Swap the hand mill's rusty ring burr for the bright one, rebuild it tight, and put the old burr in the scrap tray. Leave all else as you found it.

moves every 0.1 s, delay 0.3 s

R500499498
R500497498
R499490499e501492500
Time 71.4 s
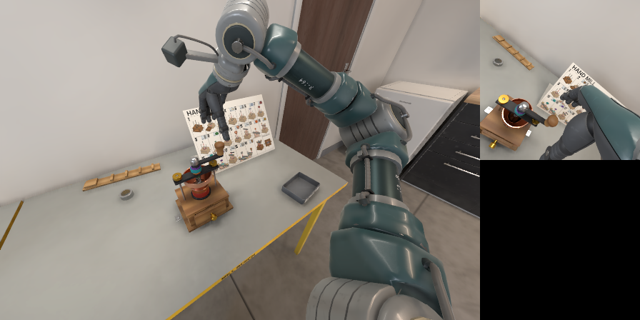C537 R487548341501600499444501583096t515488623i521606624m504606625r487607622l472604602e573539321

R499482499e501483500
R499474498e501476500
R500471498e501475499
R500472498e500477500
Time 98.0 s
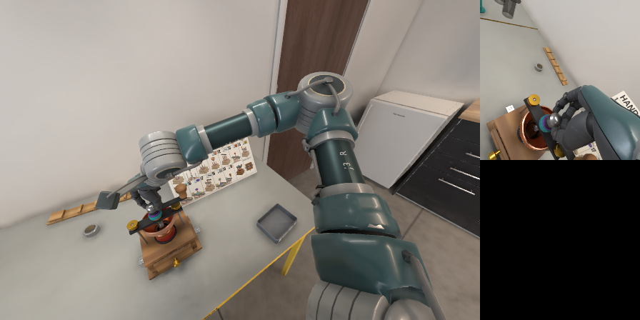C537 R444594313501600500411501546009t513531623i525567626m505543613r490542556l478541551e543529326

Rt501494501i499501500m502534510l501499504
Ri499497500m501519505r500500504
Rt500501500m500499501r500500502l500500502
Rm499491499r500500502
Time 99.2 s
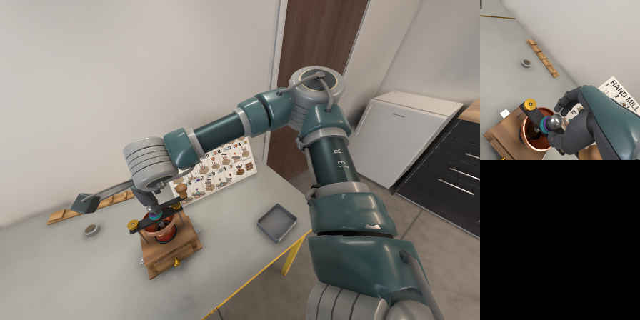C537 R444594313500600499429501571036t515521624i524573626m506572625r490540566l478539559e538526326

R501500497500547500500
R500500497500544500500
R500500498500529500500e476498491
hold
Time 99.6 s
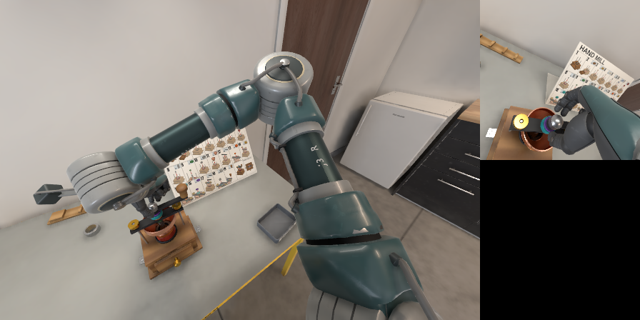C537 R444594313500600500479500598036t515521624i524573626m506572625r490540566l479539560e521521322

R501499499
hold
hold
Rt500505500i500494500m500495500
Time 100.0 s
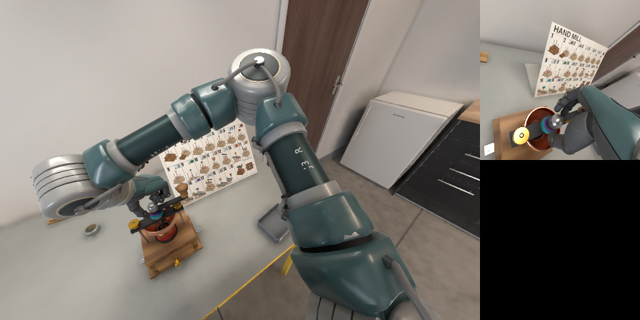C537 R444594313500600500521500598036t515521624i524573626m506572625r490540566l479539560e512519319

Rt500511500i500488500m500489500
Rt500511500i500488500m500488500
Rt500506500i500493500m500495500
Rt500500499i499496499
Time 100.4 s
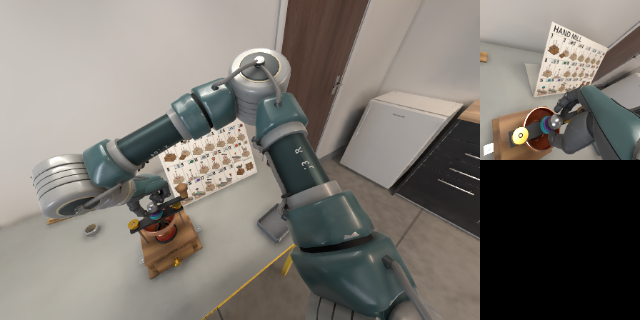C537 R444594313500600500520500598031t515524624i524569626m506570625r490540566l479539560e511519319

Rt502521492i498486495m500492495r500501499l500500499
Rt505540480i496477490m499481490r500500497l500500497
Rt508551467i495469485m499476486
R499499498500495500500t509550467r500500497l501500497
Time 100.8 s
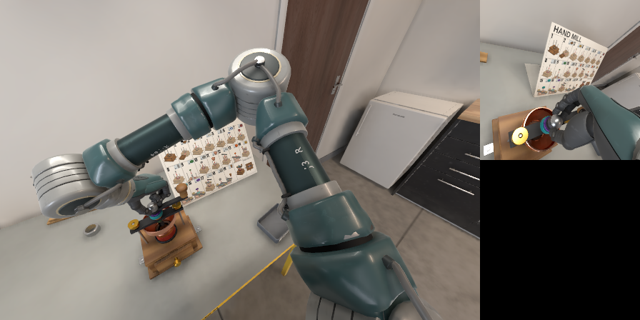C537 R444593313500600500520500598019t515529624i524564626m506562625r490540566l479539560e511519319

R499499499500485500500t508546473i495471487m500480489r500500497l501501498
R500499499500471500500t507539479i496474489m501483491r500500497l501501498
R500500500500458499500t507536483i496477491m501485493r500500497l500500498
R499500499500450499500t507531486i495480492m499486494r500500497l500500498
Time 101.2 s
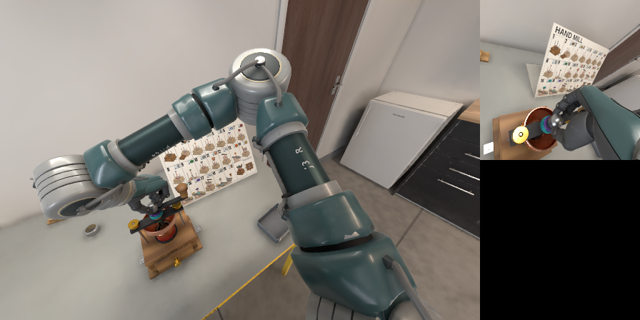C537 R444594313500600500516500599014t514532623i524563626m504559624r490540562l479539556e512519319

R498500498500446500500t507530488i495482493m496486494l500500498e551514514
R498500499500446500500t506526490i499483494m498489495r500501498l500501498
R499500499500446500500t506525491m500491496l500501498
R499500498500458500500t505523492i498485495m500492497r500501498
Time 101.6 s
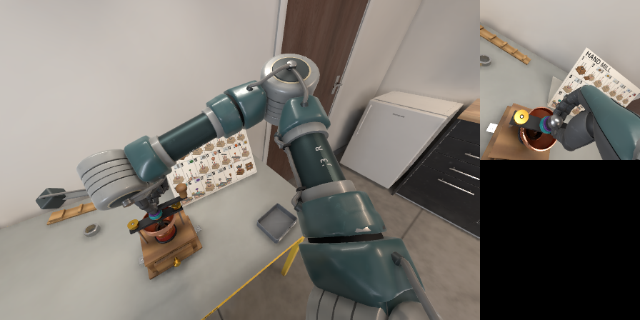C537 R444594313501600500458500591015t513532623i522563626m506560624r490540559l479540554e524521323

R499500498500477500500t505521493i497486495m500494497r499501499l500501499
Rt505525491i497484494m499492496
R499500497t506529488i497481493m499490495r499502499
Rt507535484i497479492m500487494
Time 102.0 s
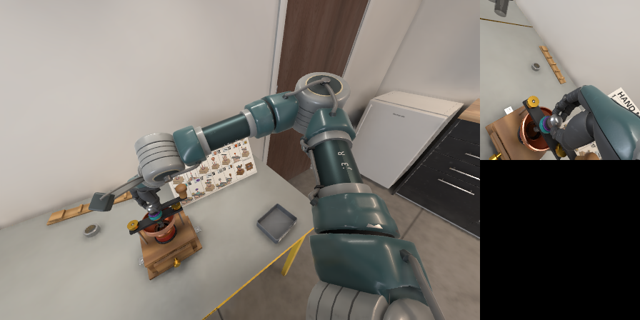C537 R443594313500600500412500547015t514531624i524563626m506559624r490541557l479541551e542529326

R499500497500501500500t505528489i497483494m500490496
R499500496500505500500t502510498i499494499m500497499r500499500
R496500494500509500500t500499500i499501500m499500500
R487500490500508500500t501498500i499502500m500501500
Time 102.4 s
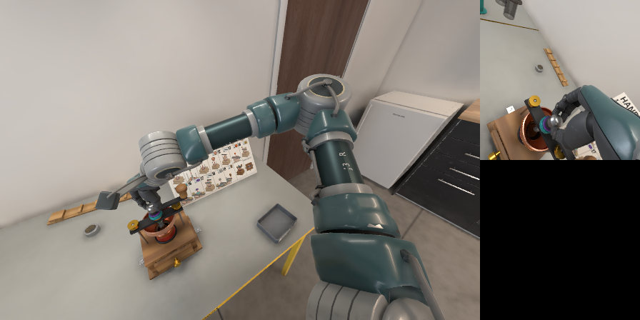C537 R443594313500600500411500545014t514531624i525562626m506559624r490543556l478542551e543530327

R480500489t502498500i499503500m500502500e476494498
R492500507t503501499i500504500m500502499e497499500
R513500527t502499500i500506500m500505500r500500502l500499501e524506501
R529499523t499500499m500506500r500500504l500500503
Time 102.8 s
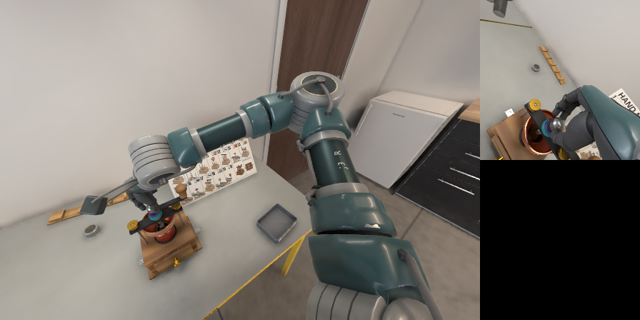C537 R440594311500600500415500552023t511524625i524563626m506561625r490541556l478542551e539529327

R528500503t492504499m500505501r500501505l500499504
R507500474t497504499i500500499r500499506
R484499461r500500504l501497504
R471500473t500501500m501501500l501498503
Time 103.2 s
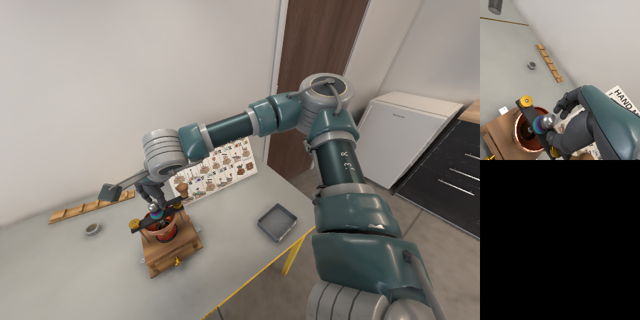C537 R446594318500600500415500553031t516522624i524569626m506566625r490541559l478541553e544529327

R474500496i500494499m501497499r500500502l501499503
R494499525i500499500e505505502
R516500536l500500502e529508502
R528500522r500499501e535506500
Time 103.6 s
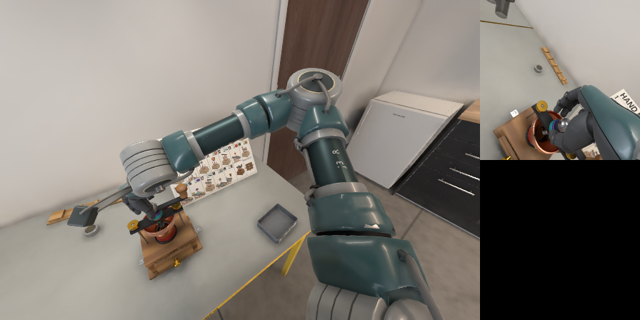C537 R440594308500600500415500553030t515525624i524569625m506570625r490541564l479539558e538527326

R526500500t492507499
R505500472
R484499461t500501500
R471500473
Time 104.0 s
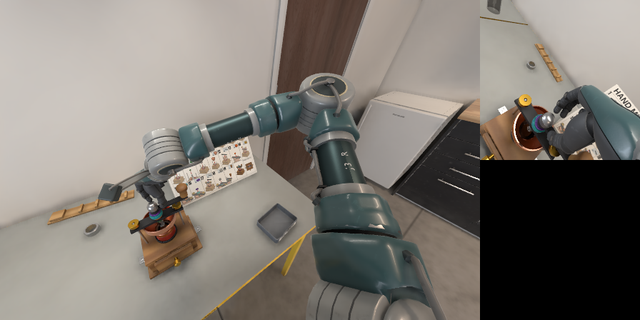C537 R446594318500600500415500553031t515523624i524569625m506569625r490540566l478539560e544529327

R474500496i500494499
R494499524i500499500
R516499536e528508502
R528500522e535505500
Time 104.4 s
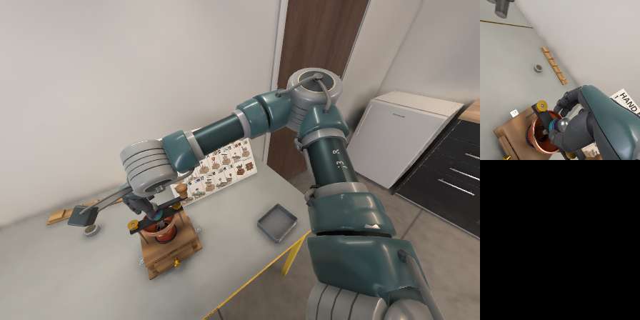C537 R441594308500600500415500553030t515525624i524569625m506570625r490540566l478539560e538527326

R525499500t492506499
R505501472
R484499461t500501500
R471500473
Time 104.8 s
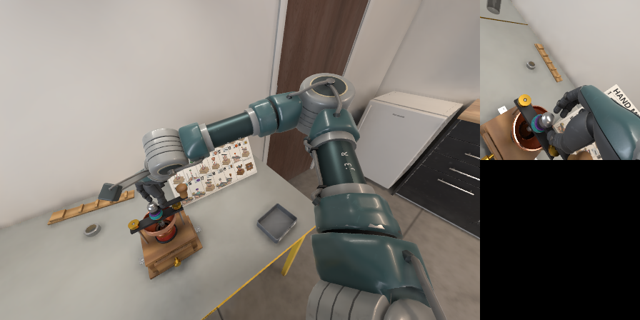C537 R446594318500600500415500553030t516524624i524569625m506569625r490540566l478539560e544529327

R474500496i499494499
R494499524i500499499
R516500536i499500500
R528500522i500501500e535506500
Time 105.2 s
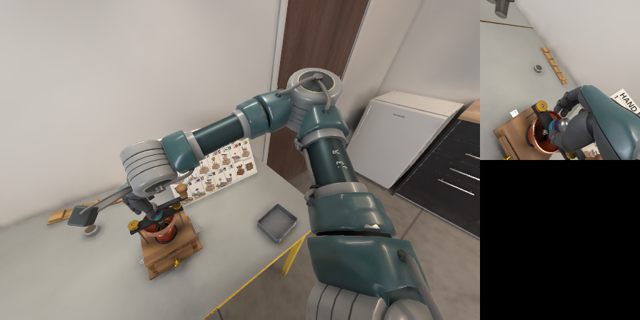C537 R440594308500600500415500553030t515525624i524569625m506570625r490540566l478539560e538527326

R526500500t492506499e526500497
R505500472
R484499461
R471499473i501496500
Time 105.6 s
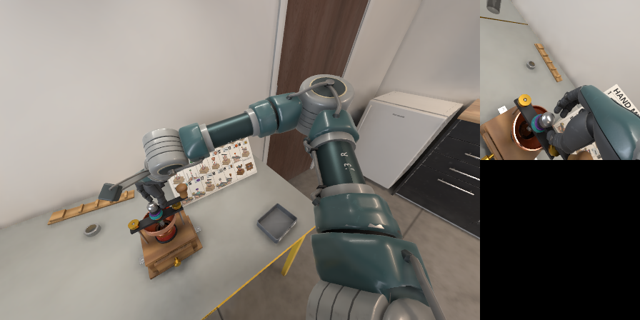C537 R446594318500600500415500553030t516524624i523569625m506569625r490540566l478539560e544530327

R474500496i500494499
R494499524i500498500
R515500536
R528500522t499500500i500501500
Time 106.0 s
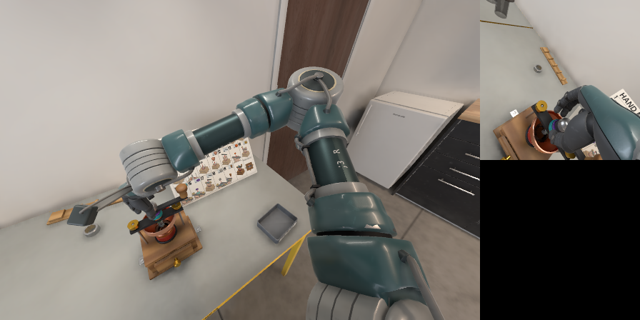C537 R441593308500600501415500553030t515525624i524569625m506570625r490540566l478539560e538527326

R526500500t492506499e526501498
R505500472t498503500e497492497
R483499461t500501500e471488498
R471500473i501496500
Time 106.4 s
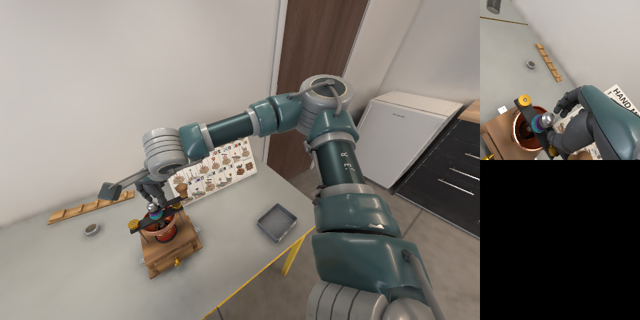C537 R446593318500600500415500553031t515523624i524569625m506569625r490540566l478539560e544530327

R474500496i500494499
R494499524i500498500
R516499536
R528499522i500501500
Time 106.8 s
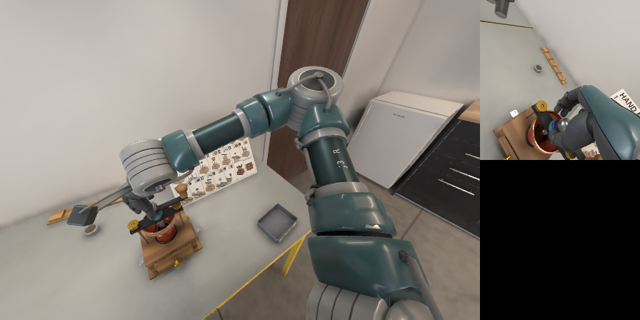C537 R441593308500600501415500553030t515525624i524570625m506570625r490540566l478539560e538526326

R526500500t492507499
R505500472e497493498
R483499461t500501500e471487498
R471500473i500496500
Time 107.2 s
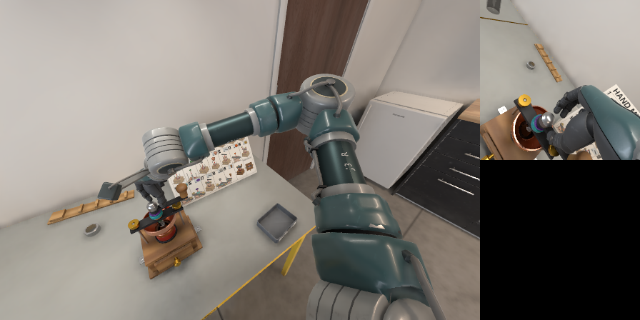C537 R446593318500600500415500553030t516523625i524569625m506569625r490540566l478539560e544530327

R474500496i500494499
R495499524i500498500
R516499535
R528500522
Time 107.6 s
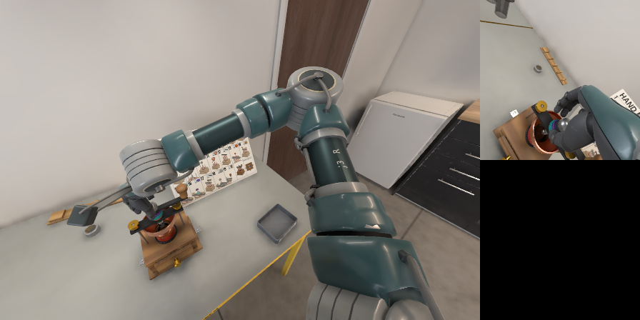C537 R441593308500600501415500553030t515525624i524570625m506570625r490540566l478539560e538526326

R525500500t492506499i500501500
R505500472t498503499
R483499461t500501500e472488498
R471500473i501496499e464489498
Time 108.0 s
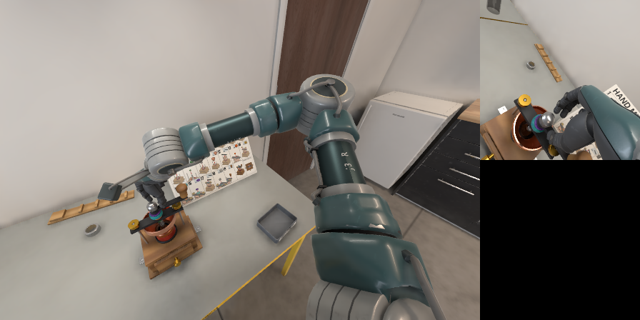C537 R446593318500600500415500553030t516524625i524568625m506569625r490540566l478539560e544530327

R474500496i500494499
R494499524i500498500
R516500536
R528499522t499500500
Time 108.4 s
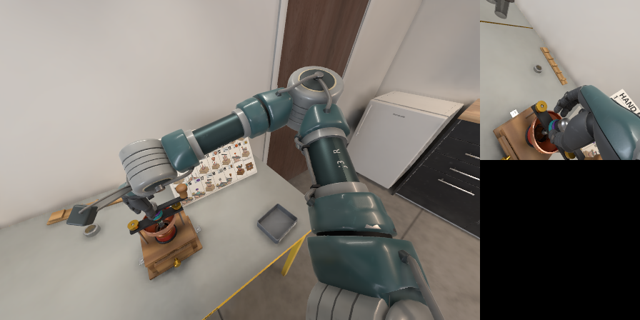C537 R442593308500600500415500553030t515525624i524570625m506571626r490540566l478539560e538526326

R526499500t491506499
R505500472t497503499i500501500
R483499461t500501500e471489498
R471500472i501496499e464490498
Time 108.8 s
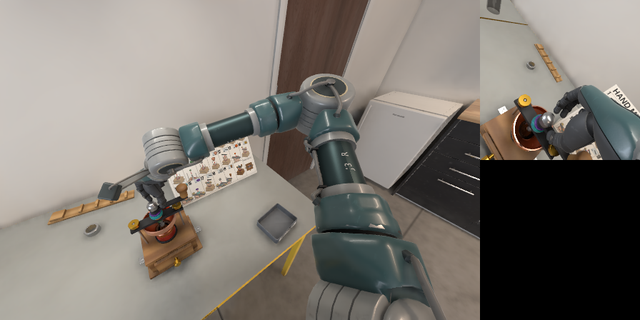C537 R446593318500600500415500553030t516523625i524568625m506569625r490540566l478539560e544530327

R474500496i500494499
R494499524i500498500
R515500536
R528499522
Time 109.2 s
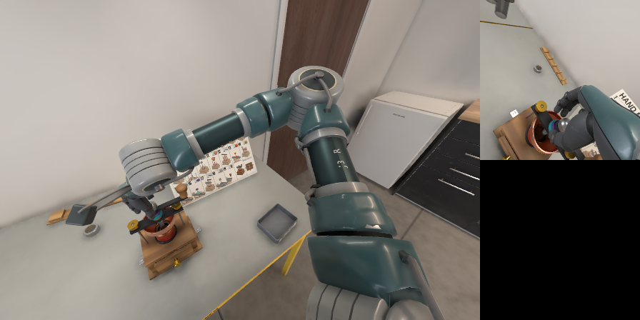C537 R441593308500600501415500553030t515525625i524569625m506570625r490540566l478539560e538526326

R528500503t491506499i500501500
R516500490t497503499
R505499492
Rt501500500i500499500
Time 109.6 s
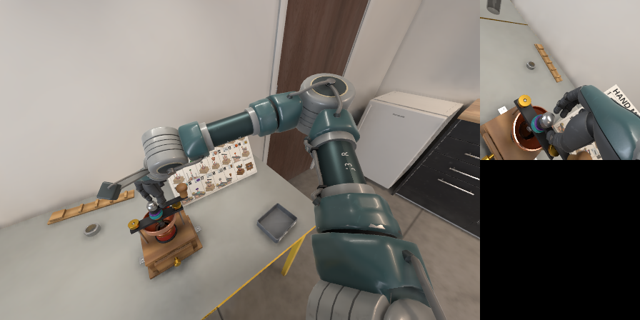C537 R445593318500600500415500553031t517522625i524568625m506569625r490540566l478539560e545529327

Ri500498500
hold
R494500488i500498500
R483500471i500497500e473490499
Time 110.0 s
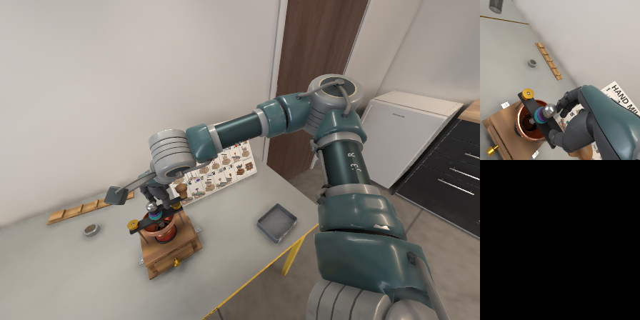C537 R449593316500600500415500553030t514525624i524570625m506569625r490540566l478539560e548530326

R474500468i500496499
R470500484i500491498
R483500511i500498499m501495499
R505500534i500501500
R524499531
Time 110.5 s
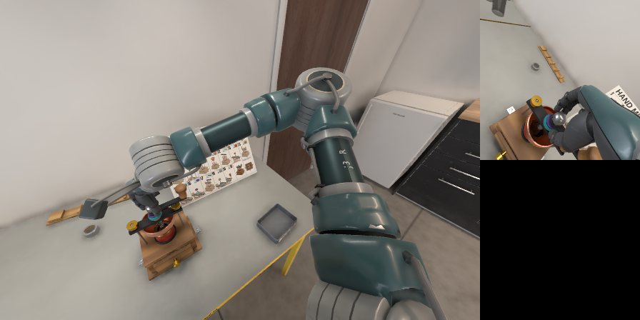C537 R444593310500600501416500554033t515525625i524573626m506572626r490540566l478539560e539526325

R531499512t493502499
R516500485t495506499m500501500
R493500463t499502499e482489498
R475499466e465487498
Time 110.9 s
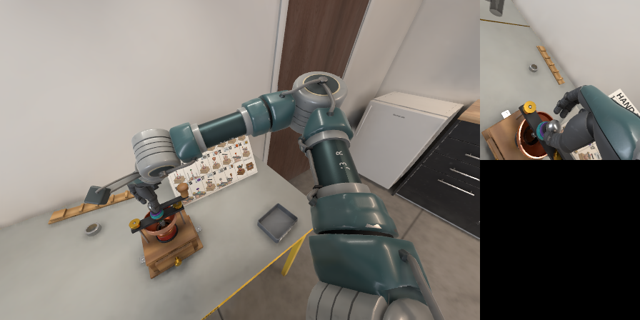C537 R442593316500600500415500553035t522519625i523568625m507568625r490540566l478539560e544529327

R471500485t501500500i500493499
R484500513m500496499
R506500534
R523500530
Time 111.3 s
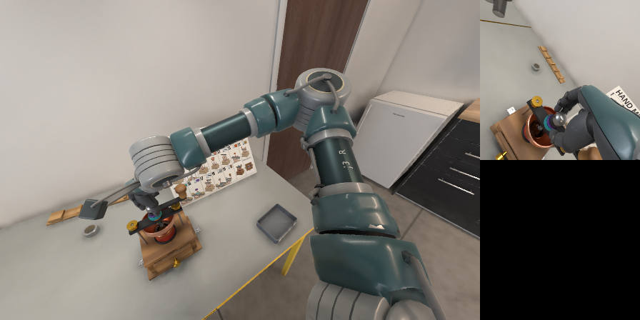C537 R443593308500600500415500553031t514526624i523570625m507573626r490540566l478539560e540526326

R530500512
R516500484t497505499
R493499463t499501500e482489497
R475499466
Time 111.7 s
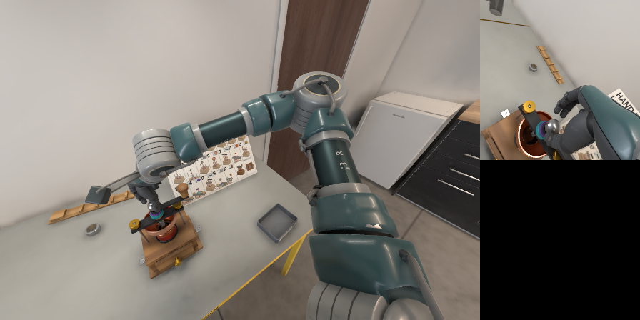C537 R443593317500600500415500553033t517521625i523569625m507569625r490540566l478539560e543529327

R471500485
R485500512
R506499534
R523500531
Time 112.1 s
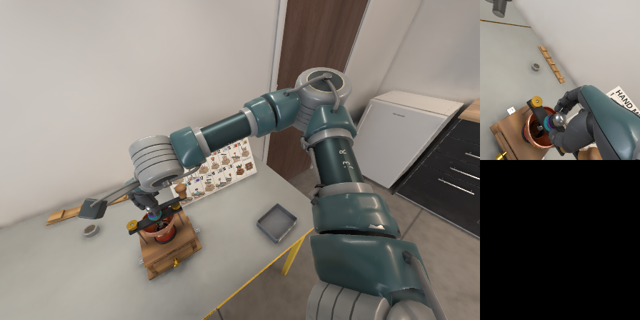C537 R443592308500600500415500553031t515525624i524570625m506572626r490540566l478539560e540526326

R529500512
R515500483t498505499
R493499462t500501500e482489498
R482499469e473489498
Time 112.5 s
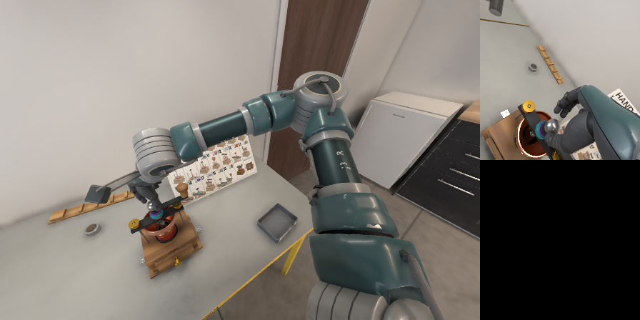C537 R443592318500600500415500553033t516521625i523569625m507569625r490540566l478539560e543529327

R488500494e489497500
R499500513m500495499
R503500513
hold
